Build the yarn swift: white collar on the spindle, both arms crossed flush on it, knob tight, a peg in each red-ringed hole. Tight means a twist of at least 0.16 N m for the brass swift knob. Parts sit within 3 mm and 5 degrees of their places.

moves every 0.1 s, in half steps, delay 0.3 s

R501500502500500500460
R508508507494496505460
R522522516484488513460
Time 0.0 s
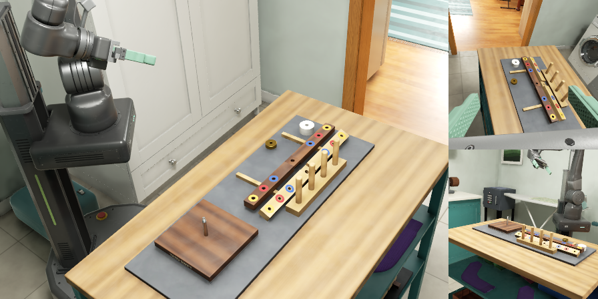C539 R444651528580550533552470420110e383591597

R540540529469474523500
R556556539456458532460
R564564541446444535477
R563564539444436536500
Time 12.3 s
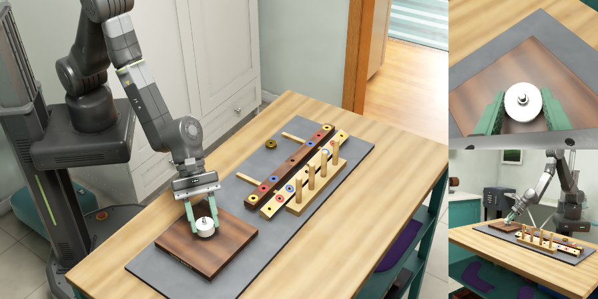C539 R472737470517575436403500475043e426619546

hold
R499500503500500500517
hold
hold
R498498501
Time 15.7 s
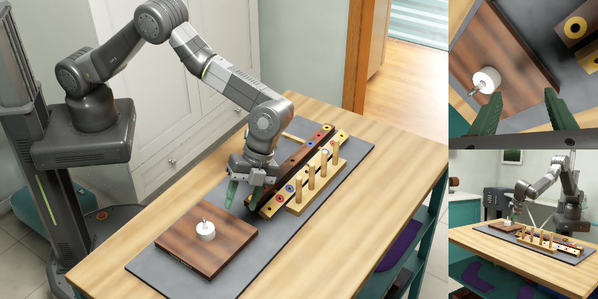C539 R494729480468593483593535513052e454638551

R550512526558572472500
R550510526565562478500
R547510525570552482500
R537508519559534488500
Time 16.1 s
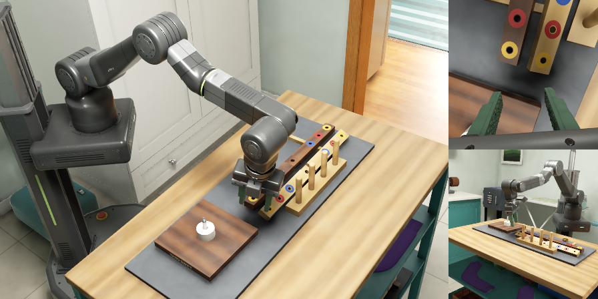C539 R503733484494597523591515461052e452647541

R523504515543518491500
R510500511524508494500
hold
hold
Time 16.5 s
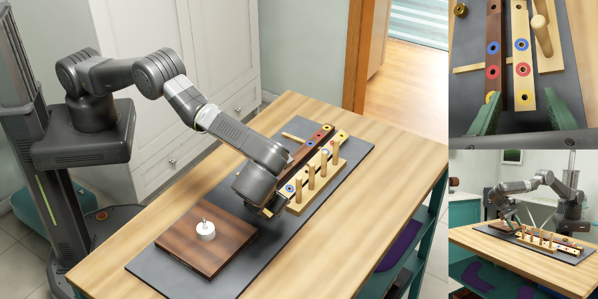C539 R514735489520576561574529439052e450664528

hold
R501510511502500504487
R503524519503500505500
R501532524505500504500
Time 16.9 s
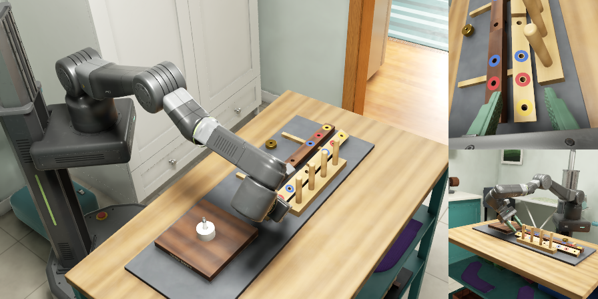C539 R515735490524569568573534440052e450669526

R496532522504502503500
R493530517
R492522511501500502500
R494510505
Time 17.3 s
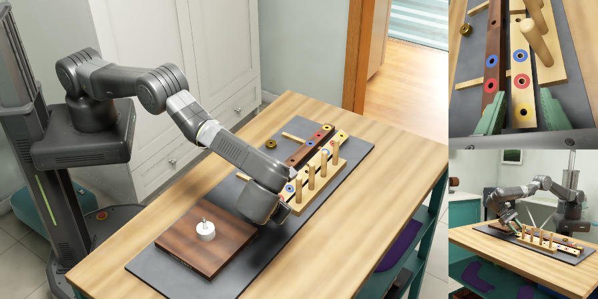C539 R516739493523568570572537441039e451671526

R497502504
R499498503497500499461
hold
R498498501500500500500
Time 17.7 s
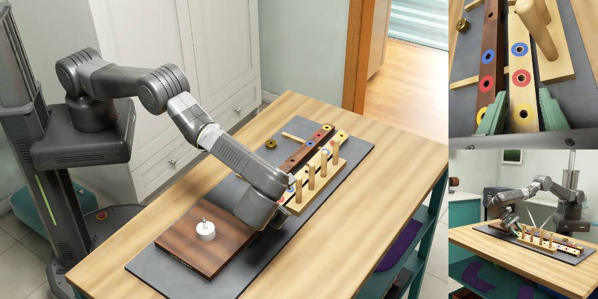C539 R515745495522567571571539441039e452671526

hold
hold
hold
hold
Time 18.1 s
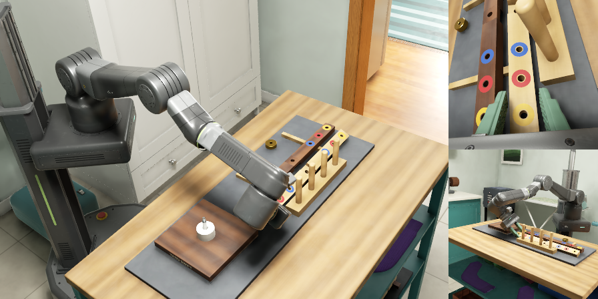C539 R515745495522568570571538441039e452671527

hold
R497486504495500496500
R497472504493500490500
R497460504491500487500
R495460503491500487500
R488462508490500485500
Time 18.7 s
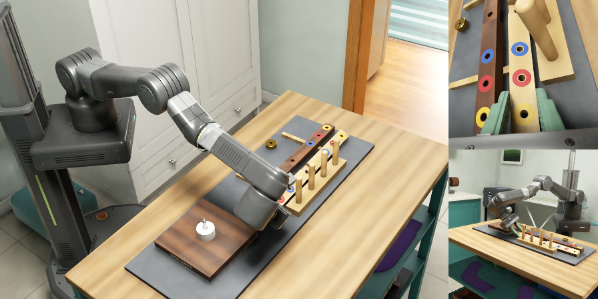C539 R515744495523568570571537440032e451669527

R479468520490500485500
R461480534490500485500
R447490545490498485500
R438496550490498485500
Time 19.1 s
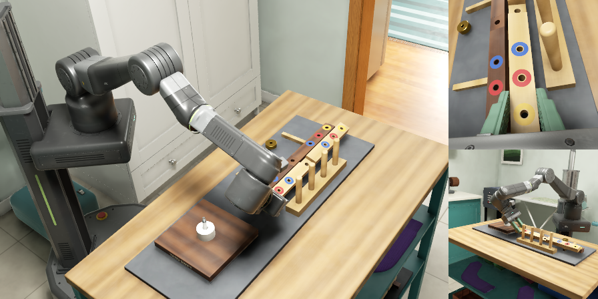C539 R514737496529571564574526438032e448657530

R437496553490500485500
R439496552490500485500
R443500547491498487500
R461520534494498489500
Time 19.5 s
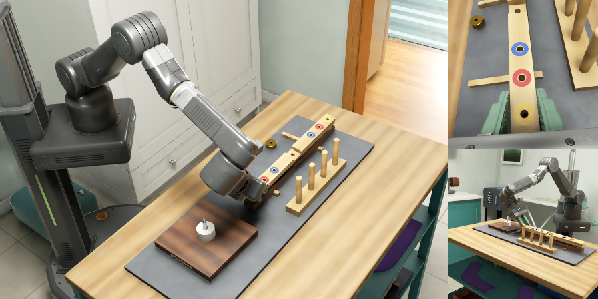C539 R504735504537573558576512436032e441639536

R481538516
R494538505
R498526501
R497512504
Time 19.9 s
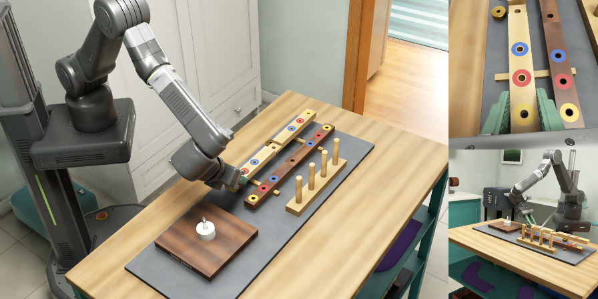C539 R493736513543573552577500436032e434628541

hold
hold
hold
R498498501500500500519
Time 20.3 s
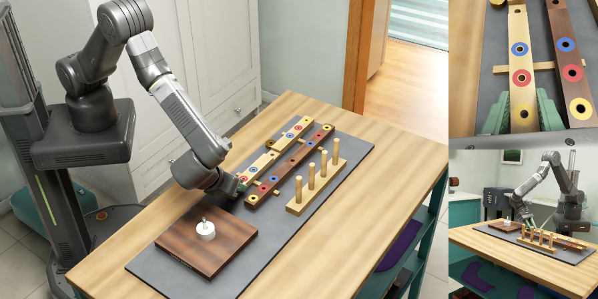C539 R493743514543573553577500436032e435631539

hold
hold
hold
hold
hold
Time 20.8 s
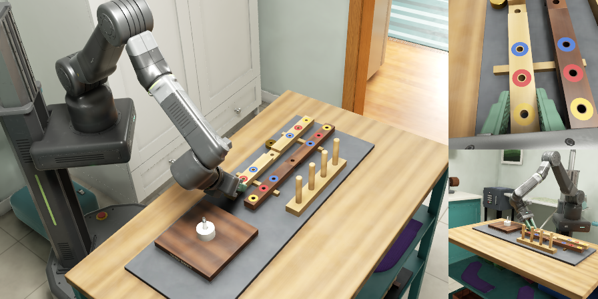C539 R492743514543573553577500436042e435631539

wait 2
R502482504
R506466511
R520458530498500501500
R536462549
R552472566496500502500
